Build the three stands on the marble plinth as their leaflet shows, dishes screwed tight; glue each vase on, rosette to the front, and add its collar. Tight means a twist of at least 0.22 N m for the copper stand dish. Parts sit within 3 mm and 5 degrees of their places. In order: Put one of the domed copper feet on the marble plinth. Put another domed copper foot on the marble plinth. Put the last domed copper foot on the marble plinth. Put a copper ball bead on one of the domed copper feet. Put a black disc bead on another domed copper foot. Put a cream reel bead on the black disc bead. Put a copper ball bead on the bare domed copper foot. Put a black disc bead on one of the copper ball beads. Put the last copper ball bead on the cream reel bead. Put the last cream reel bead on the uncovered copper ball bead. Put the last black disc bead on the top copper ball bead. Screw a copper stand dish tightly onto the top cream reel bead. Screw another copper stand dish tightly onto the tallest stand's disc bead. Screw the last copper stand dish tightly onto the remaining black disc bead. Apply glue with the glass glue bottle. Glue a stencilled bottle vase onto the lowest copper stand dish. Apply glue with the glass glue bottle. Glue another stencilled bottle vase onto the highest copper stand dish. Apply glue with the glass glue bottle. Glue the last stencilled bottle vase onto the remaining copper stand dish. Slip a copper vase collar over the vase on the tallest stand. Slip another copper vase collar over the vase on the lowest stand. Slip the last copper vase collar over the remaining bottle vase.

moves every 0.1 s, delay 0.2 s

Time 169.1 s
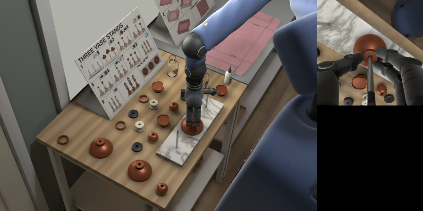C548 R537828531502600499497499400021t500475676i515520678m485517677e616693582

Rt500506499i500495499m500496499
R500498499t500499500i500499500m500499500
R500497499t500499500i500501500m500502500
R499495498t500498500i500503500m500503500
R494489497t500497500i500504500m500504500
R486482495t500495500i500507500m500510500
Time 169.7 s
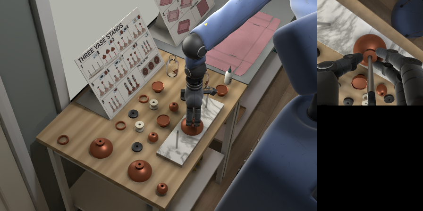C548 R537828531501600499497499400025t500472677i515522679m485518678e616692582

R470478492e475485495
R455477488t500499500m500507500e460484492
R446478483t500501500e451487489
R445481479e449491487
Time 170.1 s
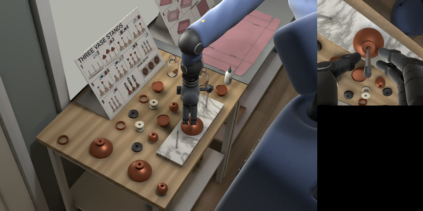C548 R531822529501600499497499400036t500468677i515528679m485526678e611688581

R447485472501500501500e448494485
R450490465e446498483
R456499457e445506481
R463507451e448511481
